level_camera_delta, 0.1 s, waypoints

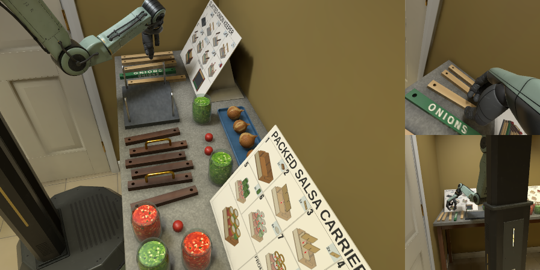R -221 627 1204, 1 100 -1, -26 1 97, 22, tips 20 37 147, 30 78 149, 8 79 149, -13 48 78. Base. Camera 711, 1 68 73, 100 -2 0

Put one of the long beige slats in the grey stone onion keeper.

R492520514501493500506t499495501i500504501m500503500r500500502
